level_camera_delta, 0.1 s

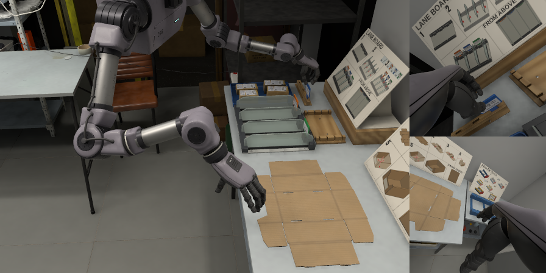R 73 746 756, 0 100 0, 93 0 -38, 96, tips 15 -12 123, 26 105 124, 5 106 125, -16 106 122, -40 102 103. L 472 907 1664, 6 100 1, -100 6 -4, 14, tips 15 -32 125, 22 -61 125, 5 -62 125, -12 -62 122, -31 -62 109. Base. Camera 1016, -1 59 81, 100 2 0

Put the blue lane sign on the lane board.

R500500500 L498512500500500500499t500500500i500500500m500500500r500500500l500501500
